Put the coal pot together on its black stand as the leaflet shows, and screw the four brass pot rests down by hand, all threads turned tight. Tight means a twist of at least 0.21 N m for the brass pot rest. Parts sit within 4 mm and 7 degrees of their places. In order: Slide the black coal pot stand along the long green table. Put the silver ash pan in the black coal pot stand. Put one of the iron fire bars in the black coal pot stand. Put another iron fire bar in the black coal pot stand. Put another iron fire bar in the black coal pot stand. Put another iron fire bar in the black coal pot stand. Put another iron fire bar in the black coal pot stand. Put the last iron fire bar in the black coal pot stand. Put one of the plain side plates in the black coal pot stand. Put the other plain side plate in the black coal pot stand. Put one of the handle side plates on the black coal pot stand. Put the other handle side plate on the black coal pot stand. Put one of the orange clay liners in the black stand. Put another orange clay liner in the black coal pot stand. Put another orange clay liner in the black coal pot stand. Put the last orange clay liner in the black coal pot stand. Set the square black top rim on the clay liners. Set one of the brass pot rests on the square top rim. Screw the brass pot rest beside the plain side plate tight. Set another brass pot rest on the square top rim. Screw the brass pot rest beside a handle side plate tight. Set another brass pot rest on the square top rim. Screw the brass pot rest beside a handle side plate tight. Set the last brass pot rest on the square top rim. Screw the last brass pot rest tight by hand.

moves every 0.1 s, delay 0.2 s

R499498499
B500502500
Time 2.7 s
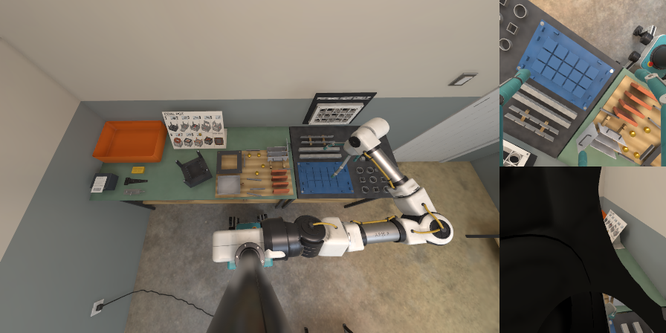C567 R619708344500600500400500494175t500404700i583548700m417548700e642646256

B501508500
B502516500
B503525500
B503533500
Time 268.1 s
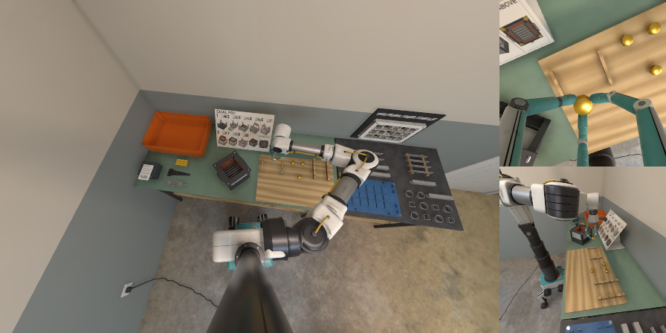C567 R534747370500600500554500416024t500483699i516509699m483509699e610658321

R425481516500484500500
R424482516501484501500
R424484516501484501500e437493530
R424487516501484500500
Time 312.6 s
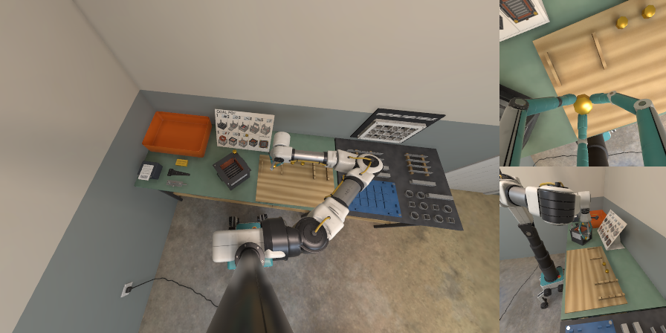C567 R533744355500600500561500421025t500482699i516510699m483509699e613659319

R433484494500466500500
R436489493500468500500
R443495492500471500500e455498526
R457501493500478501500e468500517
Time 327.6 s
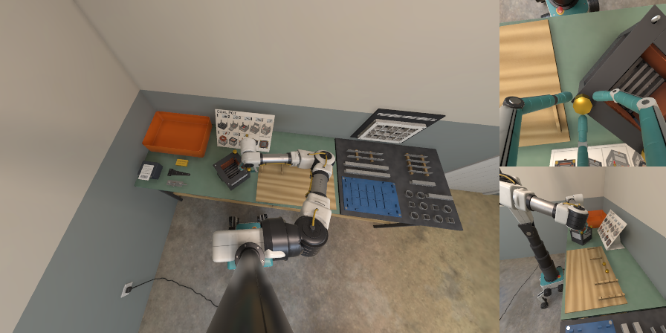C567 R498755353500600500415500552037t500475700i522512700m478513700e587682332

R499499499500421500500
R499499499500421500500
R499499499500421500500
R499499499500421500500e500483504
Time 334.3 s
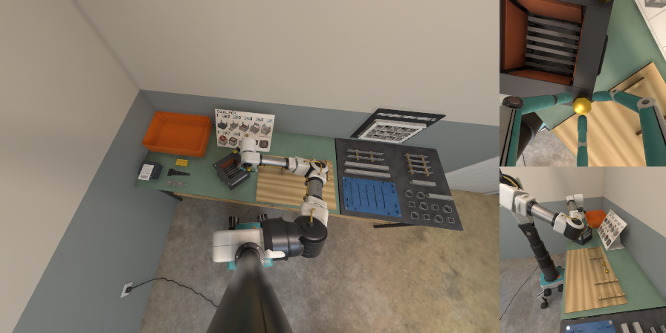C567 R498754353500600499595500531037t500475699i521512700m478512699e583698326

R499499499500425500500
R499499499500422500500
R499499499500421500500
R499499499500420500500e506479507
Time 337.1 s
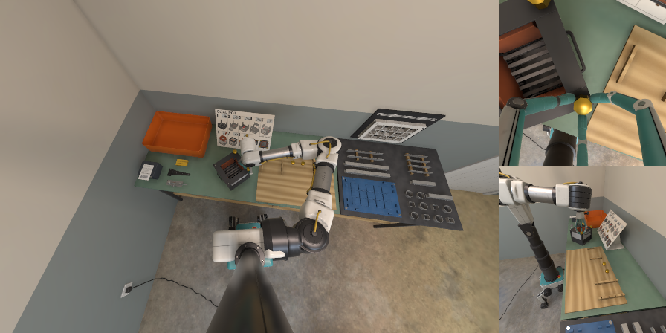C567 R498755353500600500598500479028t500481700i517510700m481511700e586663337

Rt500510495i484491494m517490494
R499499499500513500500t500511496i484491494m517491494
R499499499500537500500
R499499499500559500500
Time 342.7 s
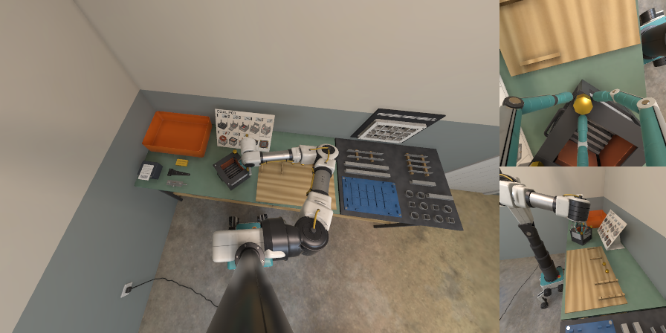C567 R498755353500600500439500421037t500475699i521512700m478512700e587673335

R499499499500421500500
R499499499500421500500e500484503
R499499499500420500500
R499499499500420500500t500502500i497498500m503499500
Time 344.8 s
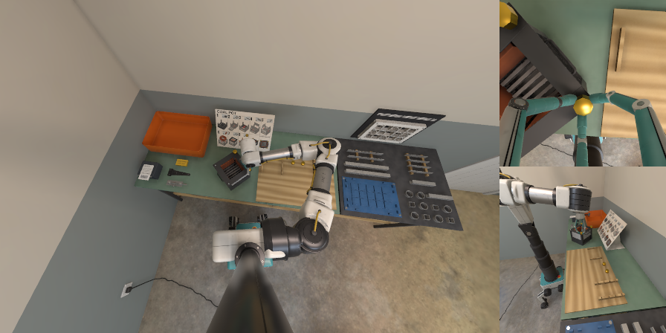C567 R498755353500600499570500429022t500483698i515509699m484508699e586666336

R500497499501576500500
R500497499501576500500
R499497499500576500500
R499497498500576500500t500529488i459478478e503512496
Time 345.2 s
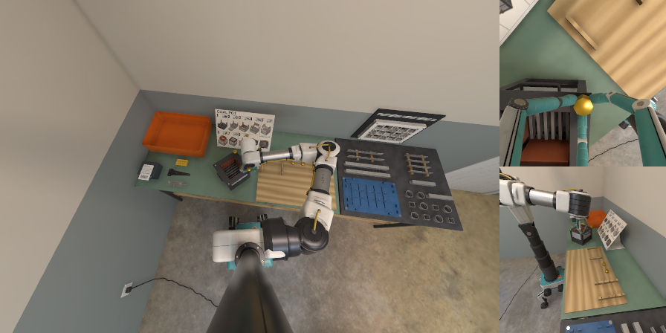C567 R498756353500600500493500400022t500484698i516509699m485508699e587670335

R499497498500576500500
R499497498500576500500
R499497498500575499500
R498497499500575499500
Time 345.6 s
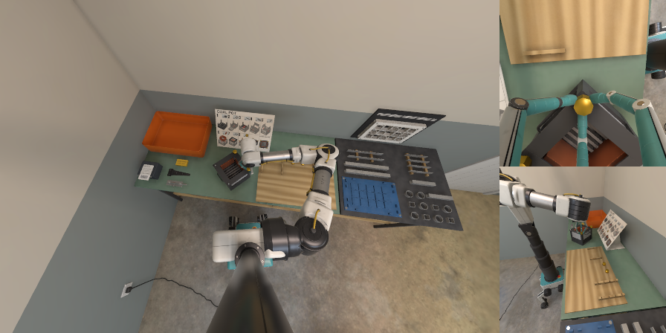C567 R498756352500600499420499440022t500484698i516509699m485508699e587675333

R498497499500576499500e501513496
R498497499501574499500
R498497499501562500500i457480478
R498497499500548500500
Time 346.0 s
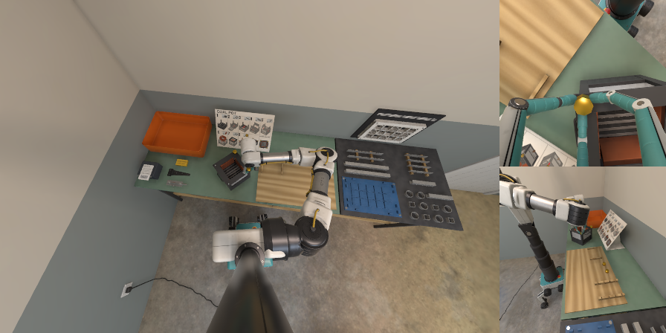C567 R498756353500600500402500520022t500483698i516508699m486509699e587680332

R498497499500537500500
R498497499500533500500
R497497499500531499500
R498497499500531500500i456482478m539479480
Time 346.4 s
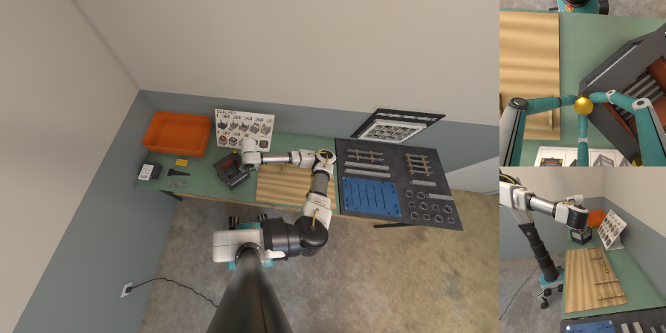C567 R498756353500600500423500564022t500483698i517508699m486509699e587683331

R497497499500530500500e500502499
R497497500500529500500
R497497500500524500500i454484478m538476479
R497497500500518500500
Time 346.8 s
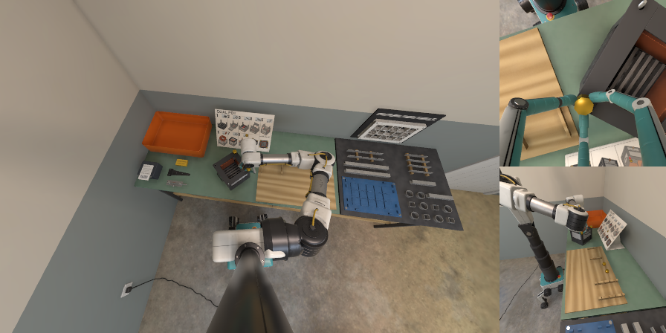C567 R498756353500600500449500586022t500483698i517507699m487510699e586685331

R497497500500514500500
R497497500500511500500i453486478m537475480
R497497500500511500500
R499499499500499500500
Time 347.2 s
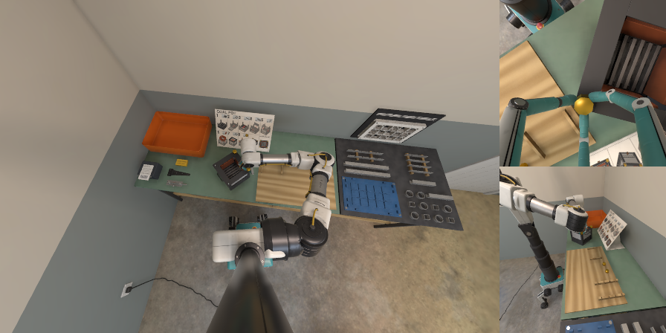C567 R498756353500600500465500594022t500483698i517507699m487510699e586686330

Rt501529488i452487477m536474479
hold
hold
hold
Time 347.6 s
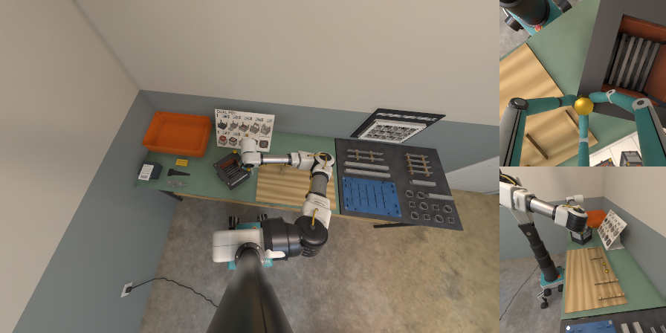C567 R498756353499600500465500594022t500484698i517508699m486510699e586686330

Rt501523491i463485483m530479485
R499498499t500509497i484496495m512492495
Rt500499500i500501500m500501500
Rt500499500i500501500m499501500
Rt500499500i500501500m499500500
R499497499t500499500i501501500m498500500
R499492499t500497500i503503500m497501500
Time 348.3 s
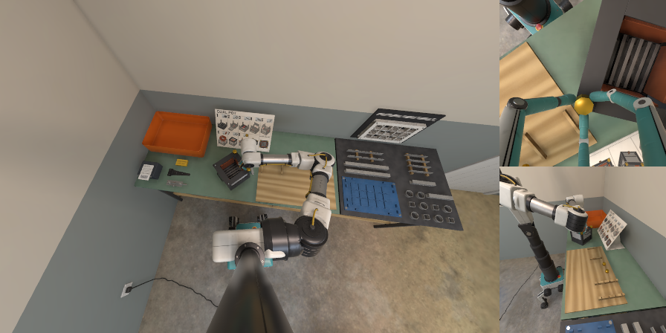C567 R498755353500600500464500593027t500481698i519508700m484511699e587686330

R499486499i501502500
R503480500500497500500t500494500i504503500m495502500
R508477502500493500500t500495501i503503500m495502500
R520478505500484500500m496501500
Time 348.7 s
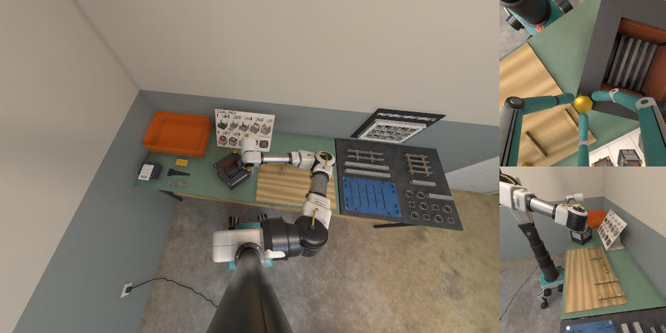C567 R498752353499600500464500593035t500477699i522511700m480513699e587684331

R532483509500475500500
R543490513500467499500
R549495515500461499500
R552499516500459500500
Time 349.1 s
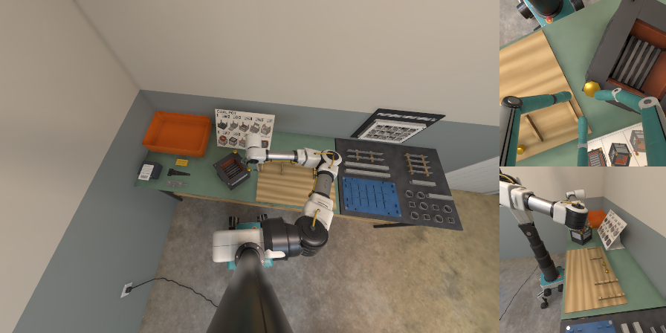C567 R507746356500600500443500582042t500473699i524514700m477514699e595679329

R553503516500458500500
R553505516500458500500t500499500
R553507516500458499500e535486475
R552508516501458500500
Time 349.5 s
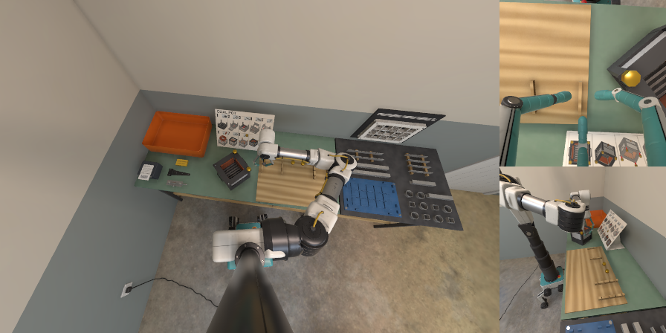C567 R524747361500600499412500547042t500473699i524514700m476514699e607675321

R553510516501458500500
R552512516501458500500
R552513516500458499500
R552515516500458499500
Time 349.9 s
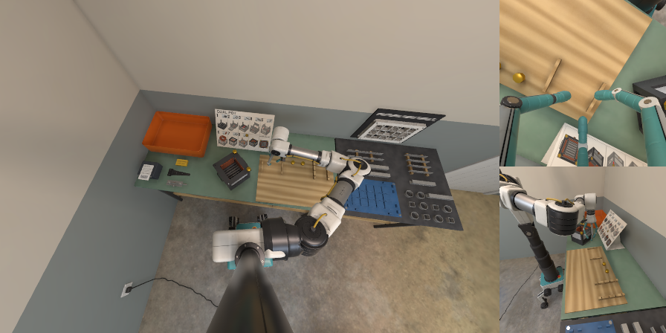C567 R542751367499600500400499502042t500472699i524514700m476514699e616671313

R552517515500458499500
R552519515501459500500
R551521515501459500500
R550525515501460500500e511498486
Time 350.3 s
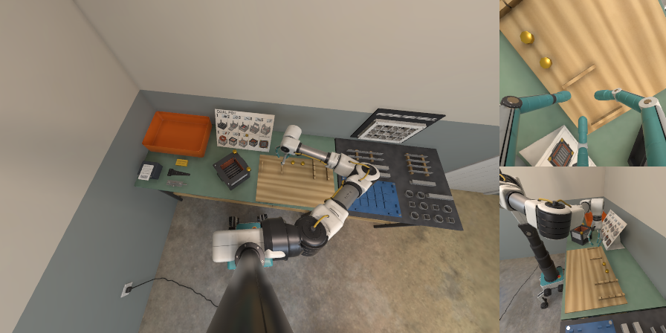C567 R559756372500600499410499457042t500472699i524514700m476514699e622670307

R548529514501461500500e508500489
R543534513501466500500e504502494
R535536510501471499500e501507496
R524532506501480499500
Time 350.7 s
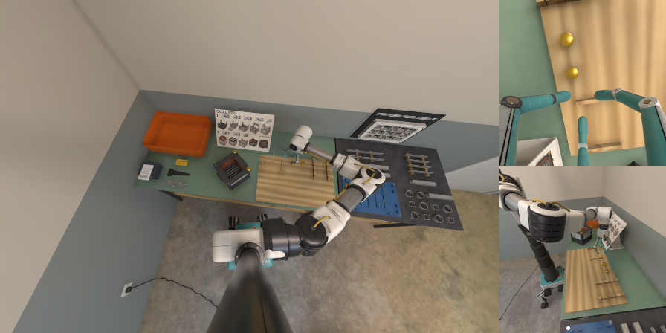C567 R575766377499600499436499423042t500472699i524514700m476514699e624670303

R513525503
R505515501
hold
R499501500500499500500
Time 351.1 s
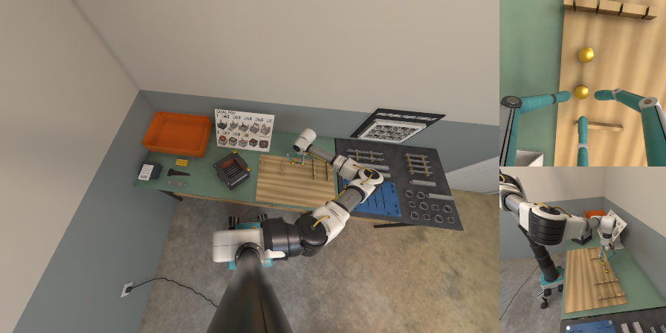C567 R581776379500600500451500413042t500472699i524514700m476514699e624673303

R499499499
hold
hold
hold
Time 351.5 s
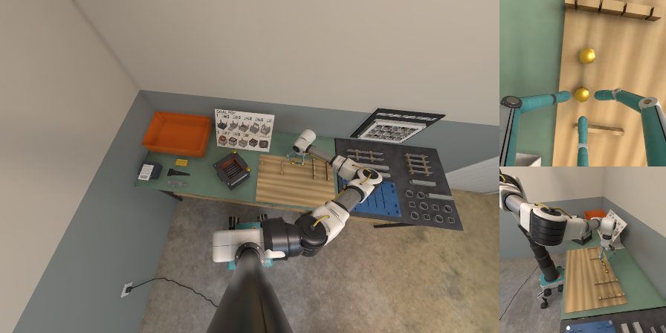C567 R581776379500600499452499413042t500472699i524514700m476514699e623673303

hold
hold
R499498499
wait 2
R499505500
R499513500
R498522499
R499527499
R499526499
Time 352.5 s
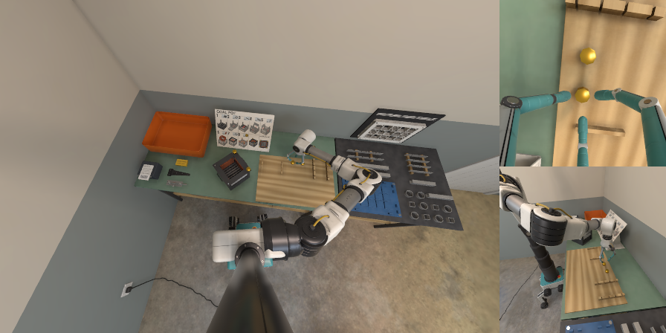C567 R581779379500600499452499413042t500472699i524514700m476514699e623675304

R499522499
R499514499
hold
hold
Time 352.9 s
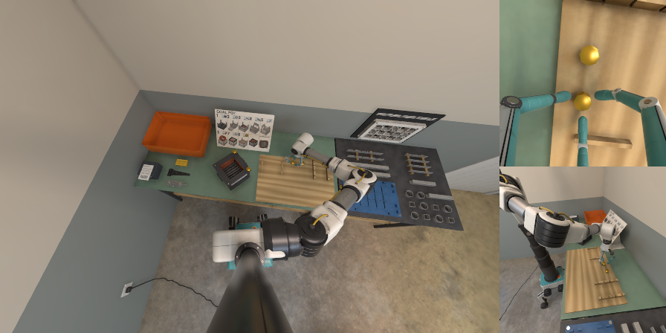C567 R581787379500600499451499413042t500472699i524514700m476514699e621678305

Rt500503500i497498500m502499500
Rt500505500i495497500m504497500
Rt500505500i495497500
Rt500505500i495497500m504498500
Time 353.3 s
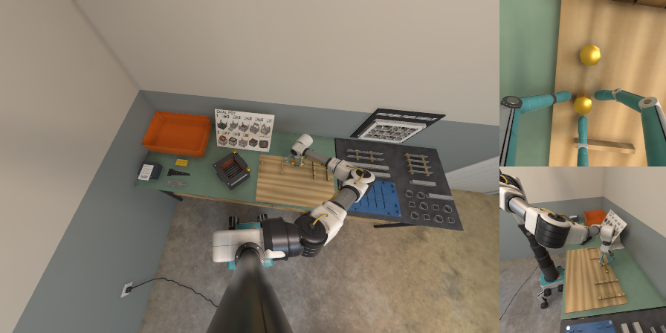C567 R581788379500600499451499413039t500474699i522513700m478513699e621678305

R499499499t500505500i495497500m504498500
Rt500505500i495497499m504498500
Rt500500499i499500499m504498500
Rt500504498i493496497m505497498
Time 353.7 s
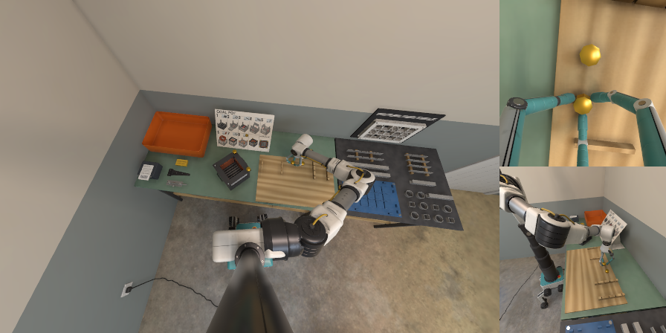C567 R581788379500600500451499413027t500480700i517510700m482510700e620678305

Rt500509497i487492495m511494496
hold
Rt500509498
Rm510494496
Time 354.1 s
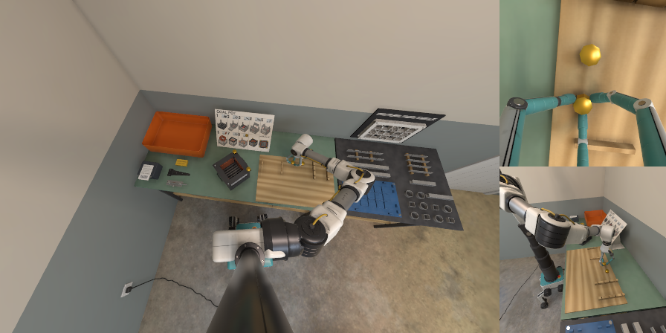C567 R581788379500600499451499413025t500481699i517509699m483510699e620678305

hold
hold
R499492498
R498485498
R496473498501499500500
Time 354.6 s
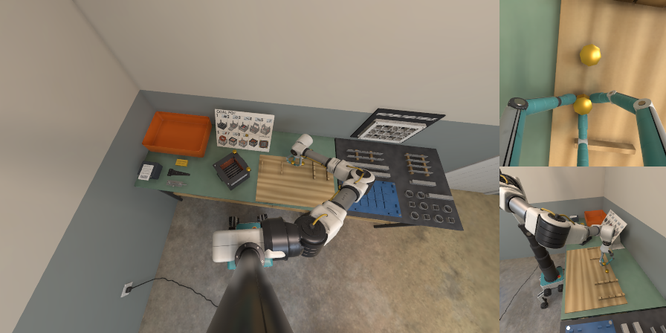C567 R581788379500600499452499413025t500481699i517509699m484510699e621678305

R491464498501497500500
R477457497500492500500i487493496m511493496
R462455494500486500500t500510497i485492495m513492495
R449457492500481500500t500512497i484491495m514491495e493488514
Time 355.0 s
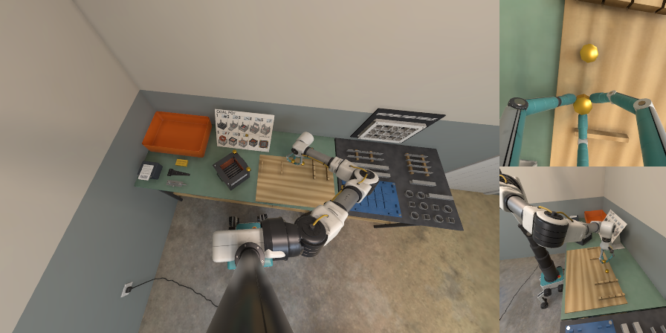C567 R578778379500600500454500411025t500481699i517509699m483510699e622675304

R442461491500479499500t500512496i484490494m515491494e489490518
R438465491500477499500e484493522
R436469490499477500500m516492494e481494524
R435471490499476500500
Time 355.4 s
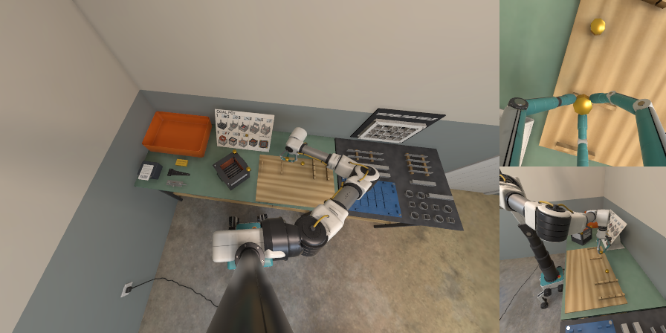C567 R561766377500600501475501403025t500482699i516509699m483509699e619671309

R434473490499476500500
R434475490500476500500
R433476490500476500500
R433477489500476501500
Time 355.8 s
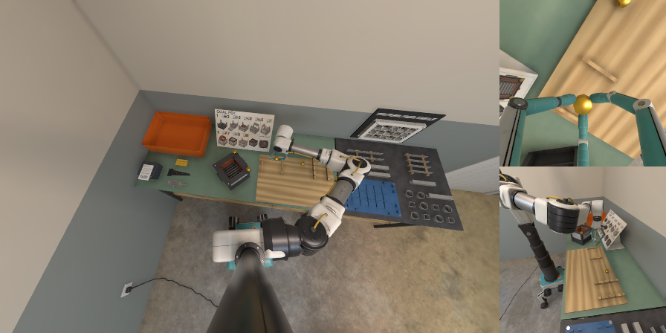C567 R540757374500600500502500400025t500482699i516509699m484510699e611670318

R433478490500475501500
R433479489500475500500e459494529
R432480490500475500500e455494529
R432481490500475500500e452492528
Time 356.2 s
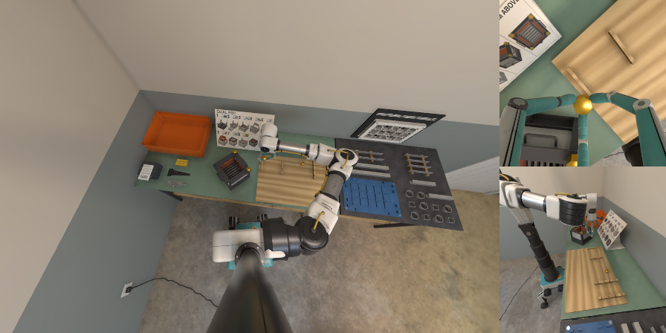C567 R519750371500600500530500404025t500482699i516509699m484510699e599670328

R432482489500475500500
R432482489500475500500
R432483489500475501500m515490494
R431484489500475501500
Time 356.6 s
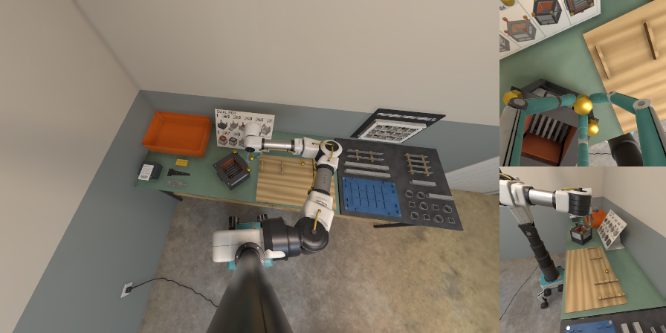C567 R497745368500600500555500417025t500482699i516509699m484510699e583667337

R431485490500475501500
R431487489501475500500
R431488489501475500500
R431490489501475500500
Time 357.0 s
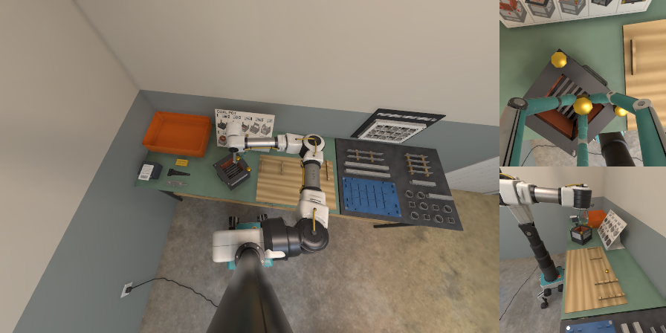C567 R475740365500600499576500435025t500482699i516509699m484509699e564666343

R432492489501475501500e438493503
R436496490500477501500
R443500491500479501500
R457504492500485500500
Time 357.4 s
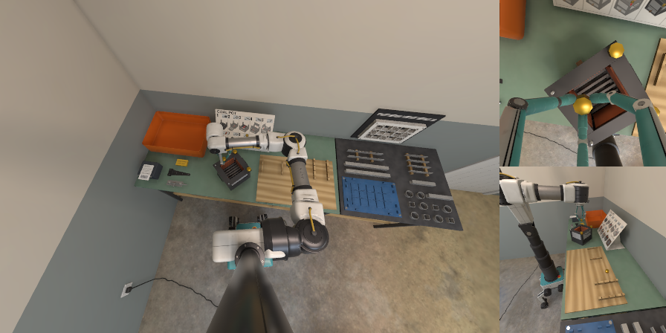C567 R454738363500600500591500459025t500482699i516509699m484509699e544664344

R472507495501490500500
R485506497
R494503498
hold
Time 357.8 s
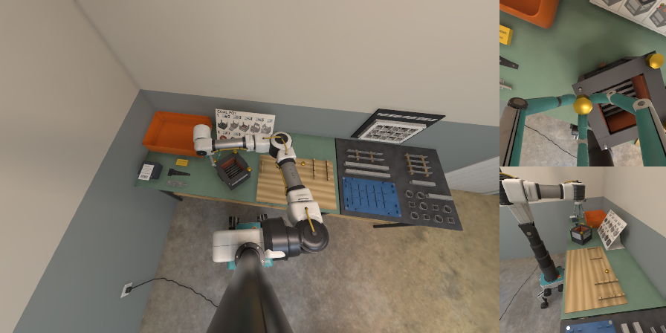C567 R443740361500600500596500473025t500482699i516509699m484509699e533664343

hold
hold
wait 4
R499506499500498500500
R499513499500496500500
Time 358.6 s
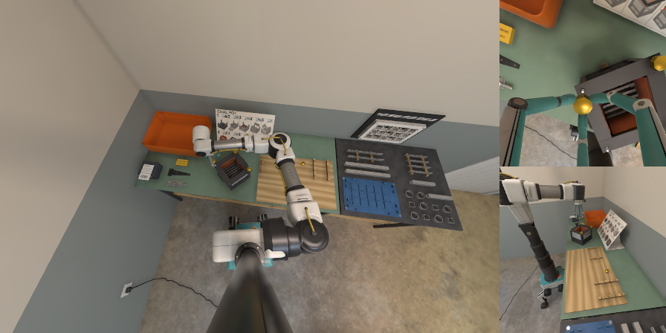C567 R442740361500600500596500473025t500482699i516509699m484509699e533665343

R499523499500494500500
R499528499500492500500
R499528499500493500500
R499523499500495500500
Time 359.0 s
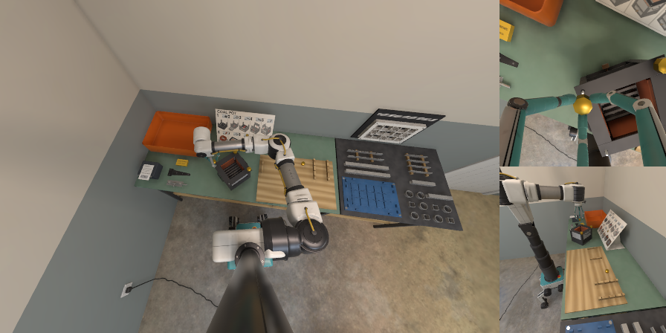C567 R442745361500600500597500477025t500482699i516509699m484509699e532668343

R499516499
R499512498t500511497m516491494
hold
hold
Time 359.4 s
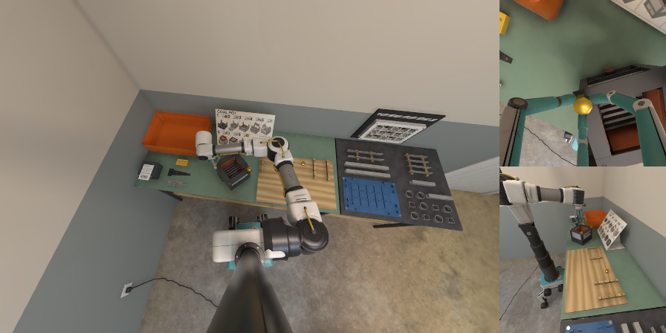C567 R442753361500600500598500483025t500482699i516509699m484509699e532671342

R499500499
hold
hold
R499500498500524500500
R499500498500549500500e500505499
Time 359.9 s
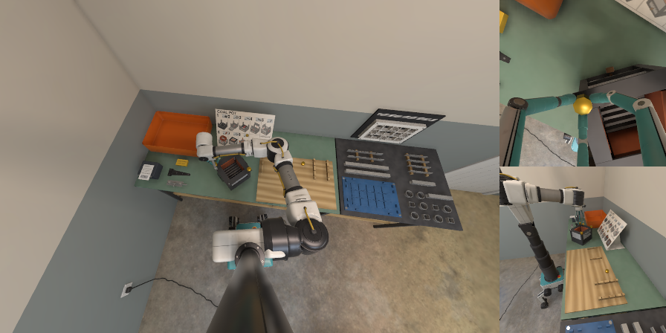C567 R442754361500600500599500483025t500482699i516509699m484509699e532672342

R500500498500568500500
R500499498500576500500
R500500498500578500500
R499500497500579499500
